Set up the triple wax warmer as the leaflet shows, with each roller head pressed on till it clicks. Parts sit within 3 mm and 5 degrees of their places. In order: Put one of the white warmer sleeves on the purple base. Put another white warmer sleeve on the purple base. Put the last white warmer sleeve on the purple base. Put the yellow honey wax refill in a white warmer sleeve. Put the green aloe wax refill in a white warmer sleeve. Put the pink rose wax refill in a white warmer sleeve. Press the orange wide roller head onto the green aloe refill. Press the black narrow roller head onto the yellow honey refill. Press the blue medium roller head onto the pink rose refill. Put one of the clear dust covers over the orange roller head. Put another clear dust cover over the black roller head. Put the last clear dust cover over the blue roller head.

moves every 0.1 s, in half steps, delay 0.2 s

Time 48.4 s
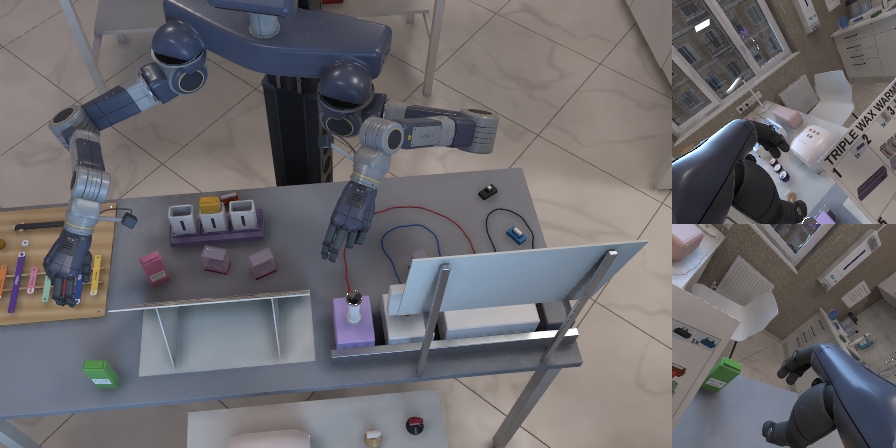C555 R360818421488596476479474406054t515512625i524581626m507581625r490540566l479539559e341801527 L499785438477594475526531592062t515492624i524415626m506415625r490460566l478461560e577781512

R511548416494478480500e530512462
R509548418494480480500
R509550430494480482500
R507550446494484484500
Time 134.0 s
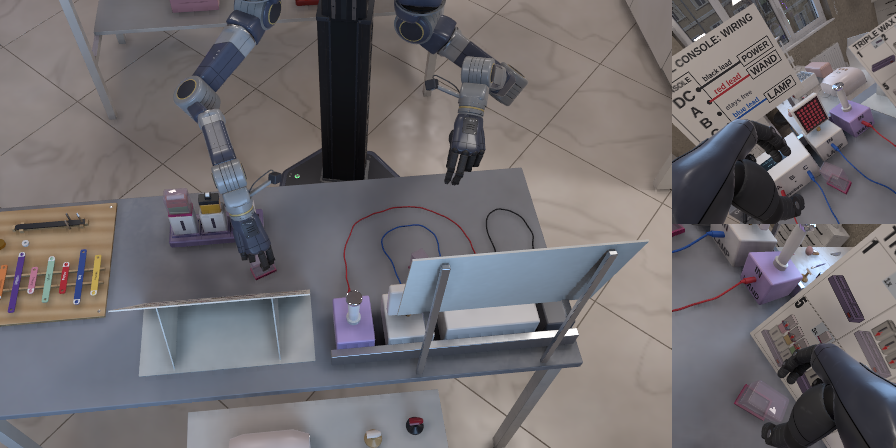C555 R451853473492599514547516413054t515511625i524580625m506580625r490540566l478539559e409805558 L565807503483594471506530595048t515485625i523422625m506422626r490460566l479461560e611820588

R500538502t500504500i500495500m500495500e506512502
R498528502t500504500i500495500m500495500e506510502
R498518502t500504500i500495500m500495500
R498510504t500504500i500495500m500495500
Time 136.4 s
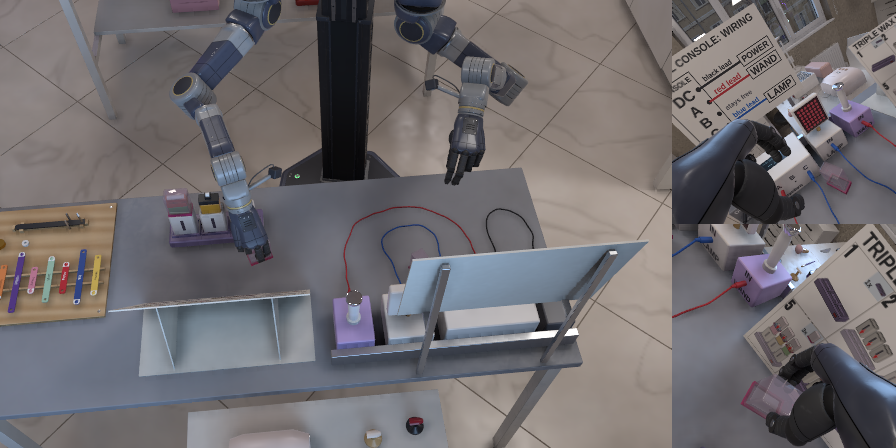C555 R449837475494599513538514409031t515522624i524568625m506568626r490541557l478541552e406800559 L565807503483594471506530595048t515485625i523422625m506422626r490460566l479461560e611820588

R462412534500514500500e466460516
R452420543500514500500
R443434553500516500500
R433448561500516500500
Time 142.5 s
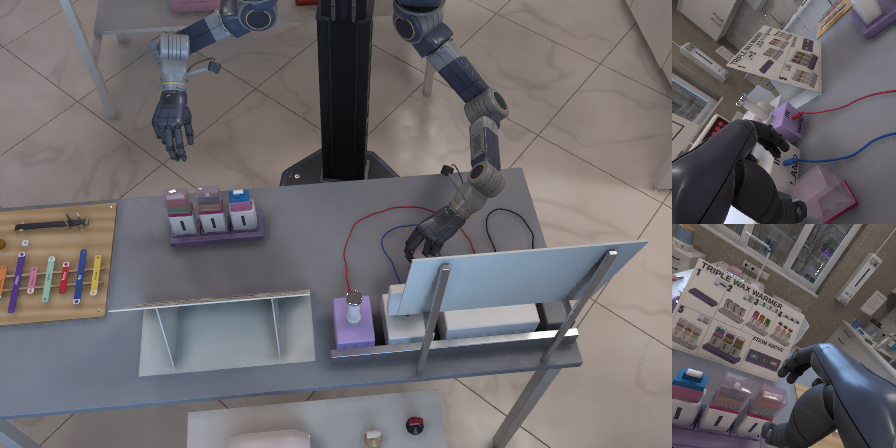C555 R406807520510594468485470406057t515511624i524583626m506583626r490541566l479539559e379817616 L552848472484595473584528547061t515492625i524415625m507415626r490460566l479461560e597824569

L502528502t500496500i500505500m500505500e496508504
L502538502498500500500t500496500i500505500m500505500e496510506
L502540502i500505500m500505500
L502538502t500496500i500505500m500506500
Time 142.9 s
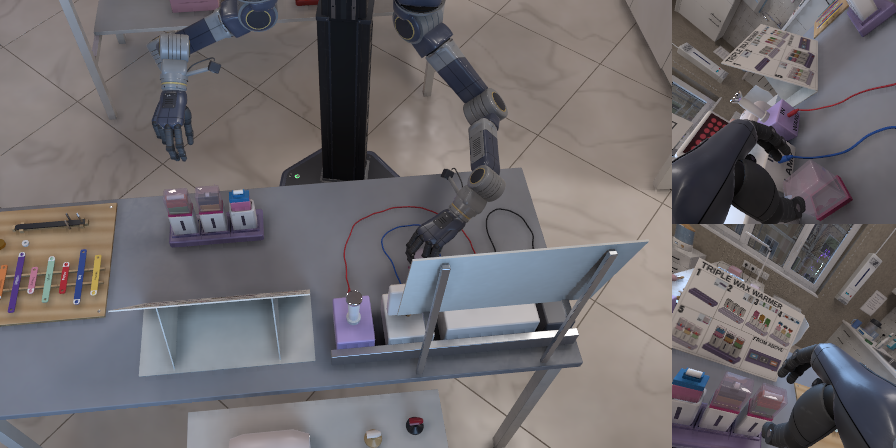C555 R406807520510594468485470406057t515511624i524583626m506583626r490541566l479539559e379817616 L552855472483595472584528546048t515486625i523423625m506423626r490460566l479461560e596826570

L500530502t500496500i500505500m500506500
L500520502t500496500i500505500m500506500
Lt500495500i500505500m500506500
Lt500495500i500505500m500506500
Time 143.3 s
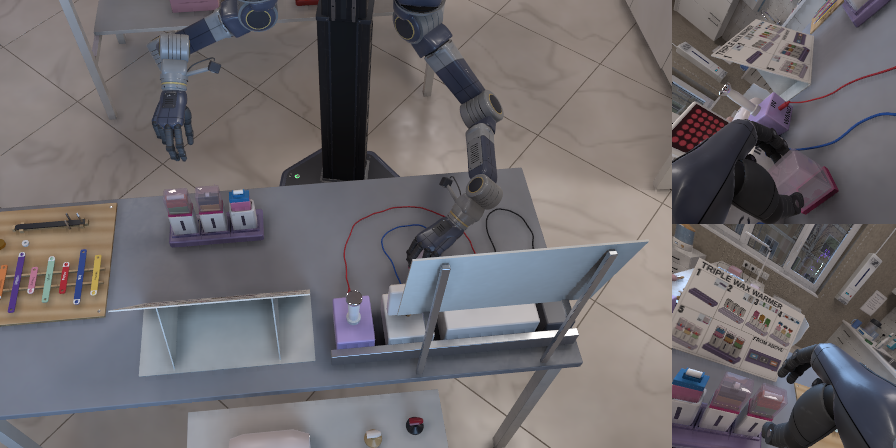C555 R406807520510594468485470406057t515511624i524583626m506583626r490541566l479539559e379817616 L552861472484595472584528546037t515481625i523429625m506430626r490460566l479461560e595829571

Lt500500499i500505500m500501500
L500500502t500497499i500501500m500502499
Lt501491498i500502499m500504498r500500499l500500499
Lt501485498i499504499m500506498r500500497l500500497
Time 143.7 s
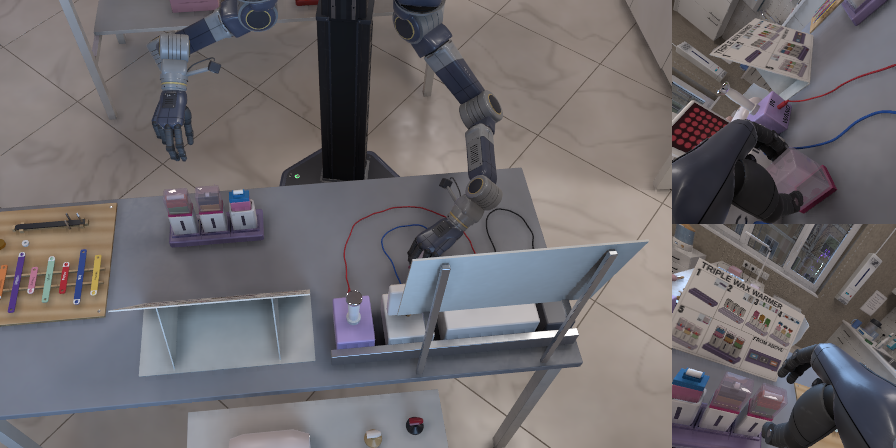C555 R406807520510594468485470406057t515511624i524583626m506583626r490541566l479539559e379817616 L552862472484595472584528546034t515481624i524432626m507432626r490460566l479461560e594829571

Lt501483497i499506498m499508497l501500497
Li499507498r500500497
Lr500500497l501499497
hold
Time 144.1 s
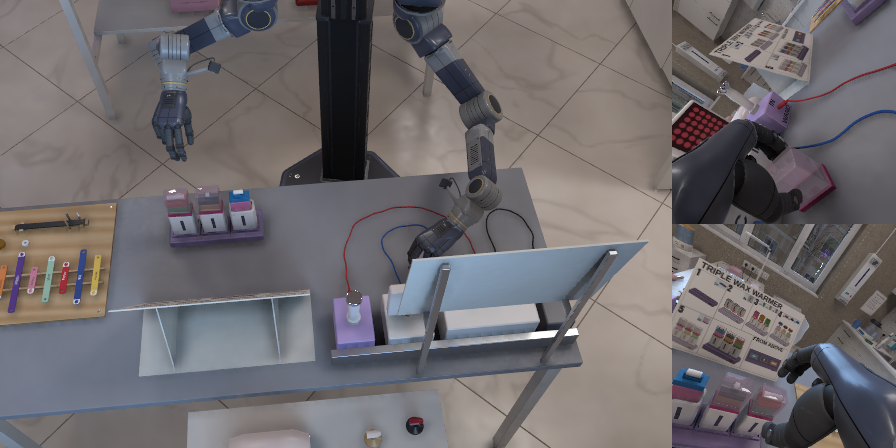C555 R406807520510594468485470406057t515511624i524583626m506583626r490541566l479539559e379817616 L552862472484595472584528546031t515479624i523432625m506433625r490460563l479461557e594829571

Lr500500497l500500498
Lr500499497l500500498
R498498504 L500496502
R488498510e498500514 L500484502
R474498518e498502526 L496470504500498500500r500499498l500499498
R452500531e504508538 L478454508500492500500
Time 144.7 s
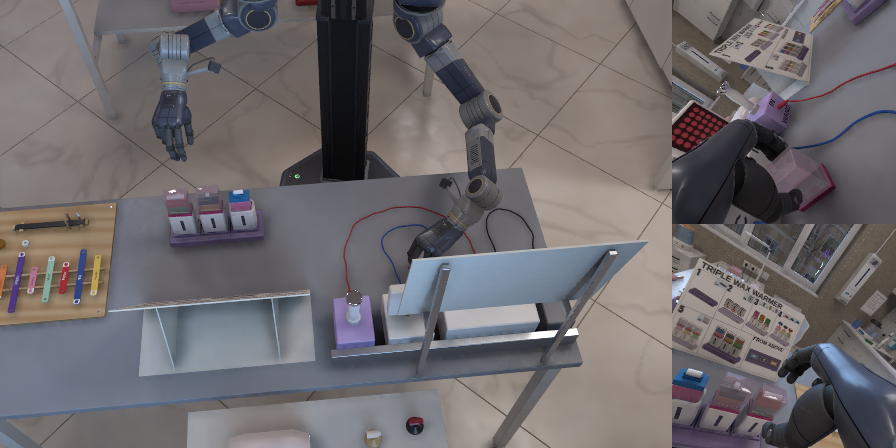C555 R405807521510594468485470406057t515511624i524583626m506583626r490541566l479539559e379817618 L552860472484595472584528546031t515479624i523433625m506433625r490459558l479460553e595828571

R435500543e509514548 L456442515500486500500
R421498551e511514552 L434440521500480500500r499499499l500499499
R415498555e511508550 L420444525500476500500
R419500551e510506542 L412448527500474500500
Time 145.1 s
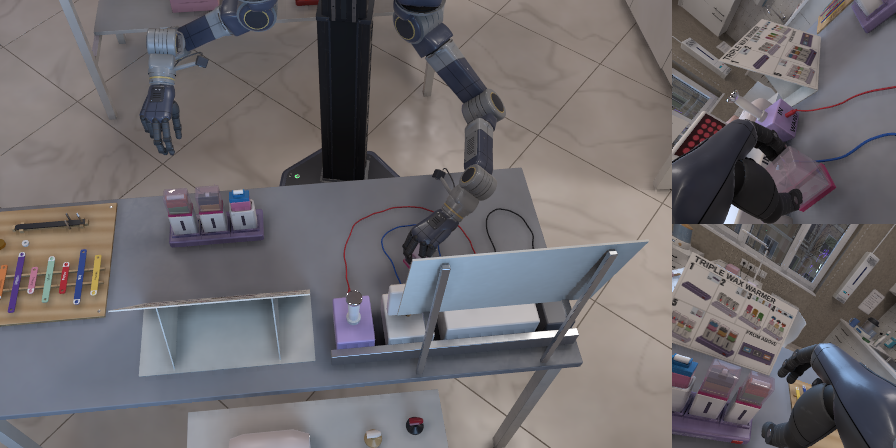C555 R394807528509594468485470406057t515511624i524583626m506583626r490541566l479539559e381819628 L546851474486595471581528552031t515479624i523433625m506433625r490458557l478459551e597827572

R431500543e508504530 L408452527500474500500
R450498533e504500520 L408454527500474500500
R468498522500500500500 L408456527502474500500
R486500512 L408458527502474500500
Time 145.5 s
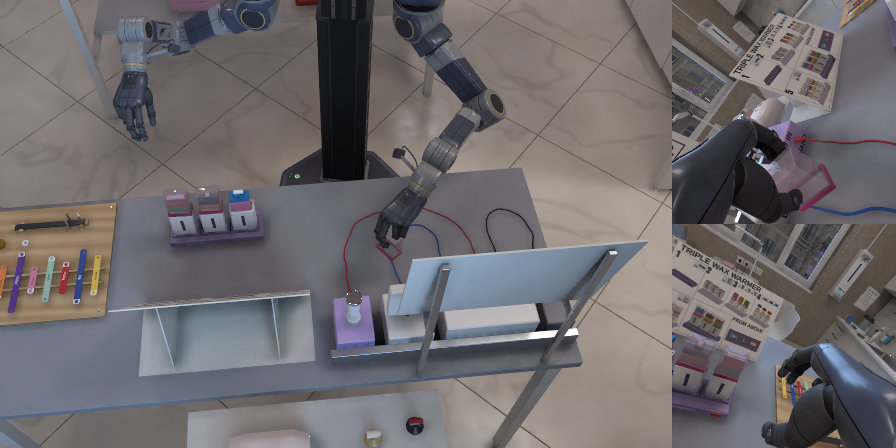C555 R376807538510594468485470406057t515511624i524583626m506583626r490541566l479539559e383820635 L523838480493595469568527568031t515479624i523433625m506433625r490458556l478458551e594826567

L408458527500474500500
L410458527500474500500
L410458527500474500500
L408458527500474500500e411460435
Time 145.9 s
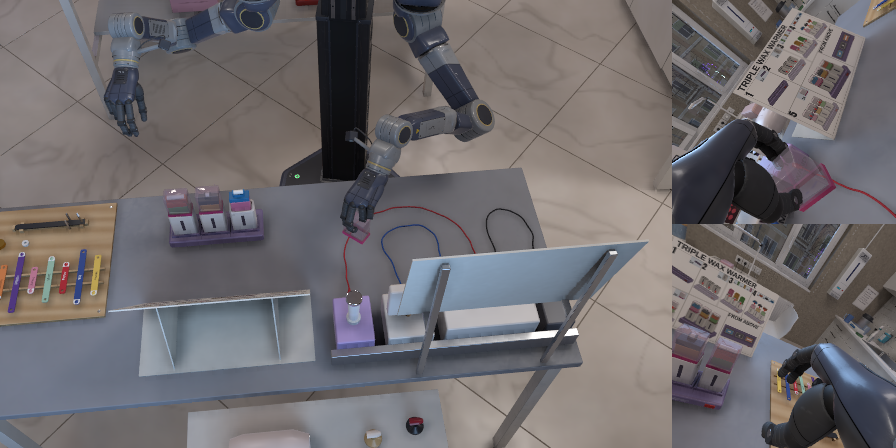C555 R374807539510594468485470406057t515511624i524583626m506583626r490541566l479539559e383820636 L505830485499595469555526579031t515479624i523433625m506433625r490458556l478458551e581822554

L408458527500474500500e401452441
L408458527500474500500e391450451
L408458527500474500500e386448463
R502498502 L410458529500474500500t500484497m500507498e382448475
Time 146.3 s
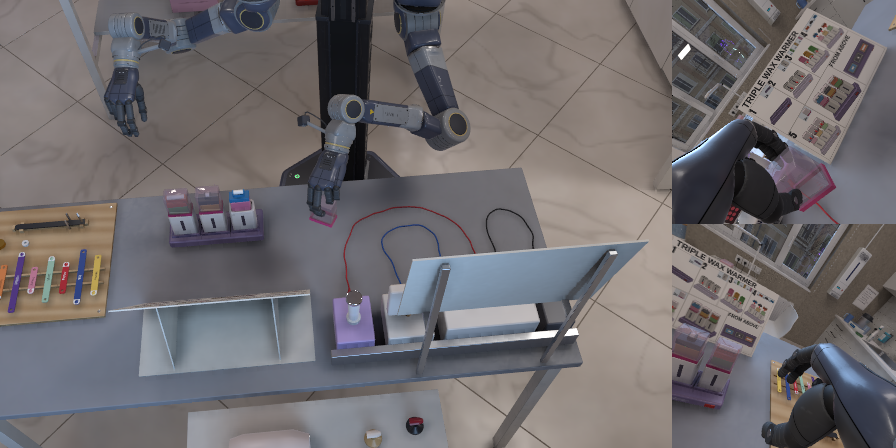C555 R374807539510594468485470406057t515511624i524583626m506583626r490541566l479539559e383820636 L485821491505595470538526589031t515479624i523433625m506433625r490458556l478458551e559813541

L410460529500474500500e378448489
L408462527502474500500e378446503
L406462527500476500500e378446517
L406468529500476500500e378446531
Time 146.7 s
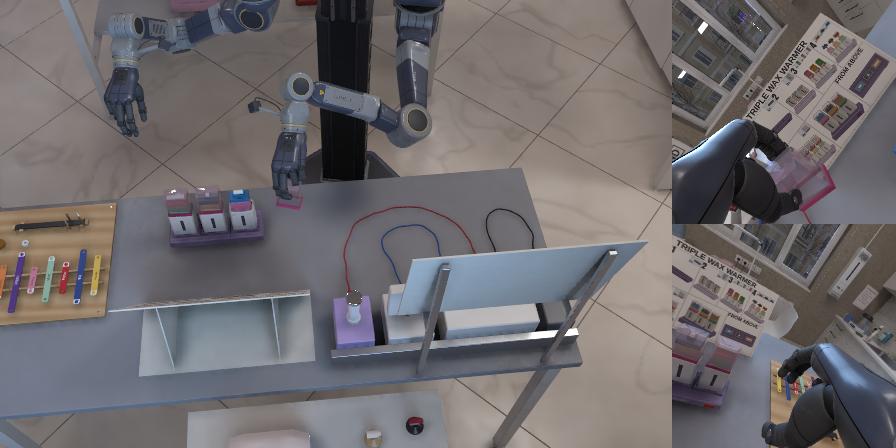C555 R374807539510594468485470406057t515511624i524583626m506583626r490541566l479539559e383820636 L464813496511595472519525595031t514479624i523433625m506433625r490458556l478458551e532801538

L406478529500476500500e385448545
L416496525500478502500
L434514521500482502500
L464526512498488500500
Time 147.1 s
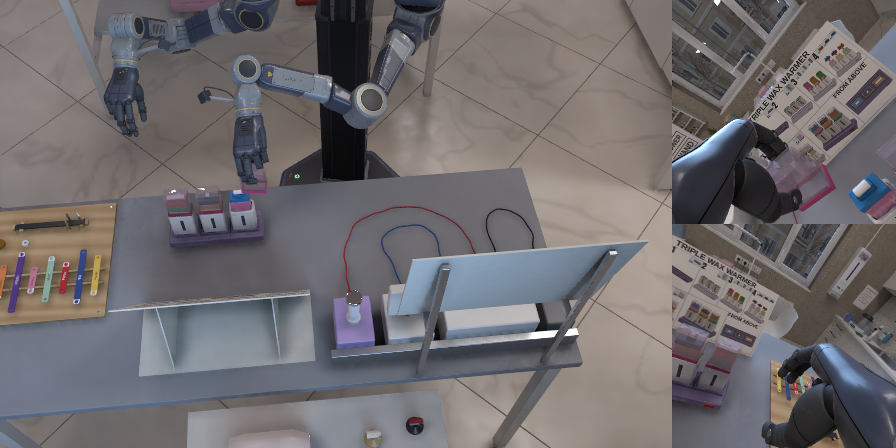C555 R374807540510594468485470406057t515511624i524583626m506583626r490541566l479539559e383820636 L441808503517596476499524597031t514479624i523433625m506433625r490458556l478458551e507790547

L490526504498494500500
L502518502
hold
hold
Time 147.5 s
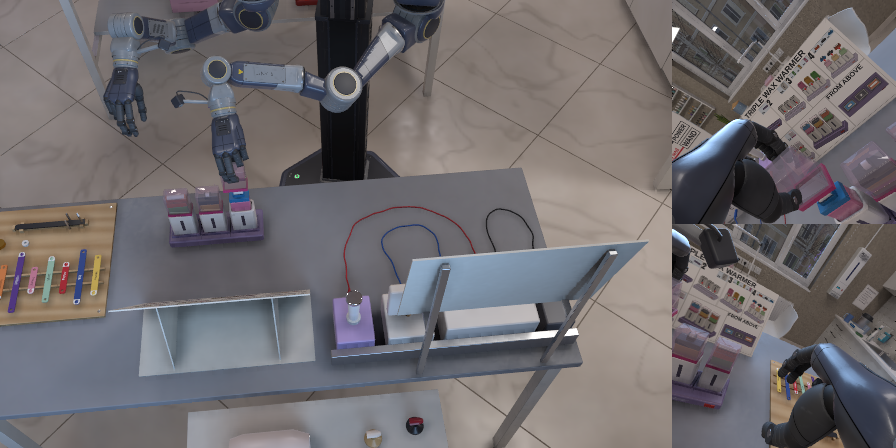C555 R374807539510594468485470406057t515511624i524583626m506583626r490541566l479539559e383820636 L436813504519596477493525597031t514479624i523433625m506433625r490458556l478458551e501790552

hold
hold
hold
R504498500 L506498502
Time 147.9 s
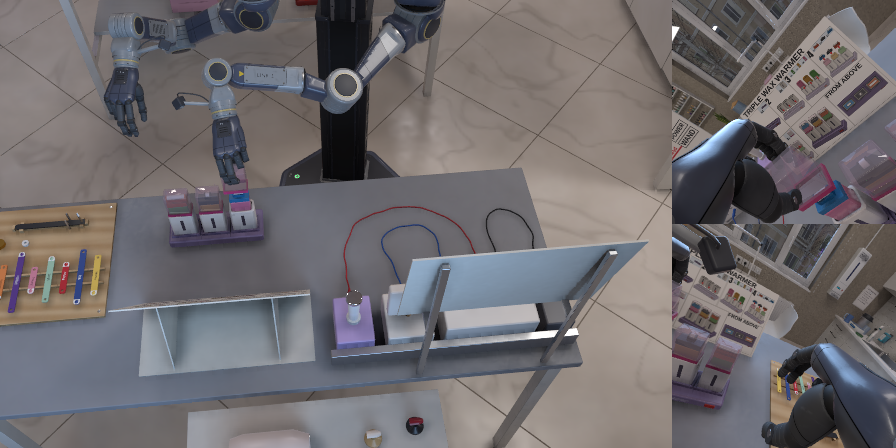C555 R374807539510594468485470406057t515511624i524583626m506583626r490541566l479539559e383820636 L436813504518596477493525597031t514479624i523433625m506433625r490458556l478458551e501790552

hold
R504498502
hold
hold
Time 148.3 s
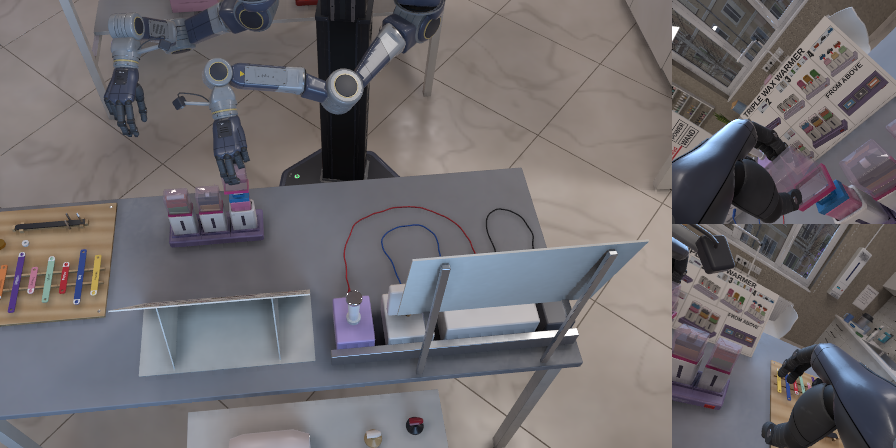C555 R374807539510594468485470406057t515511624i524583626m506583626r490541566l479539559e383820636 L436813504518596477493525597031t514479624i523433625m506433625r490458556l478458551e501791552

L504504502
L506510504
L506512504
L504512504
L502514504
